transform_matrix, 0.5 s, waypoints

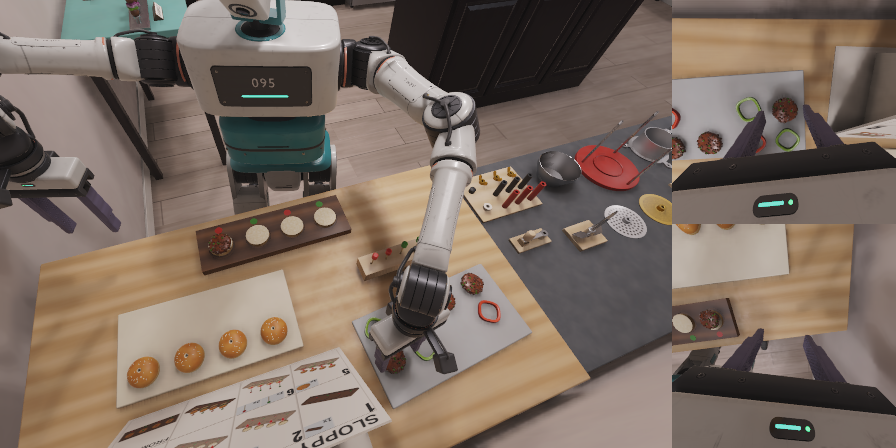R 400 -340 175, 0 0 -100, 0 -100 0, 74. L 653 257 58, 14 5 -99, 42 -91 2, 70. Base. Camera 774 89 736, -54 8 -84, 7 100 5
right matrix: 1.000 -0.002 -0.005 0.400 -0.002 -1.000 0.003 -0.340 -0.005 -0.003 -1.000 0.175; gripper: 0.074
left matrix: 0.895 0.424 0.140 0.653 0.422 -0.905 0.048 0.257 0.147 0.016 -0.989 0.058; gripper: 0.070
base: 0.000 0.000 0.000

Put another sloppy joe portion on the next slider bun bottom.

right matrix: 1.000 -0.002 -0.004 0.400 -0.002 -1.000 0.003 -0.340 -0.004 -0.003 -1.000 0.175
left matrix: 0.958 0.207 0.196 0.654 0.203 -0.978 0.041 0.255 0.200 0.000 -0.980 0.032
base: 0.000 0.000 0.001
